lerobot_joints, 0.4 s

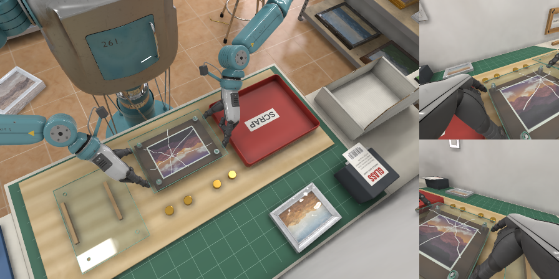R joints 98 58 -115 127 30 -39 110, 465 -129 52, 0 52 -85, 100 0 0, 72, tips 13 -12 123, 14 105 123, 6 43 75. L joints 86 58 -102 126 32 -43 103, 466 122 50, 0 -51 -86, -100 0 0, 72, tips 13 12 123, 14 -105 123, 6 -44 74. Torso joints 288. Base. Camera 770 -130 768, -35 28 -89, 51 86 6
{"right_j1.pos": 97.9, "right_j2.pos": 57.6, "right_j3.pos": -115.0, "right_j4.pos": 126.7, "right_j5.pos": 29.6, "right_j6.pos": -38.8, "right_j7.pos": 110.3, "right_grip.pos": 75, "right_thumb_x.pos": 13.5, "right_thumb_y.pos": -12.1, "right_thumb_z.pos": 122.9, "right_index_x.pos": 14.0, "right_index_y.pos": 105.5, "right_index_z.pos": 123.4, "right_middle_x.pos": 6.2, "right_middle_y.pos": 43.5, "right_middle_z.pos": 74.8, "left_j1.pos": 86.4, "left_j2.pos": 58.0, "left_j3.pos": -101.7, "left_j4.pos": 126.4, "left_j5.pos": 32.3, "left_j6.pos": -43.5, "left_j7.pos": 102.9, "left_grip.pos": 75, "left_thumb_x.pos": 13.3, "left_thumb_y.pos": 12.0, "left_thumb_z.pos": 122.8, "left_index_x.pos": 14.3, "left_index_y.pos": -105.5, "left_index_z.pos": 123.4, "left_middle_x.pos": 6.0, "left_middle_y.pos": -43.6, "left_middle_z.pos": 74.3, "t1.pos": 287.6, "forward.pos": 0.0, "left.pos": 0.0, "turn_left.pos": 0.0}

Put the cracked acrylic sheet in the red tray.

{"right_j1.pos": 102.3, "right_j2.pos": 58.4, "right_j3.pos": -114.3, "right_j4.pos": 128.8, "right_j5.pos": 35.9, "right_j6.pos": -40.4, "right_j7.pos": 107.5, "right_grip.pos": 74, "right_thumb_x.pos": 16.0, "right_thumb_y.pos": -12.1, "right_thumb_z.pos": 122.9, "right_index_x.pos": 15.8, "right_index_y.pos": 105.4, "right_index_z.pos": 123.4, "right_middle_x.pos": 6.2, "right_middle_y.pos": 43.4, "right_middle_z.pos": 74.6, "left_j1.pos": 90.2, "left_j2.pos": 58.6, "left_j3.pos": -100.3, "left_j4.pos": 128.5, "left_j5.pos": 38.1, "left_j6.pos": -45.8, "left_j7.pos": 100.8, "left_grip.pos": 75, "left_thumb_x.pos": 15.9, "left_thumb_y.pos": 12.0, "left_thumb_z.pos": 122.8, "left_index_x.pos": 15.8, "left_index_y.pos": -105.9, "left_index_z.pos": 123.5, "left_middle_x.pos": 5.9, "left_middle_y.pos": -43.7, "left_middle_z.pos": 74.7, "t1.pos": 287.5, "forward.pos": -0.2, "left.pos": 0.1, "turn_left.pos": 0.0}
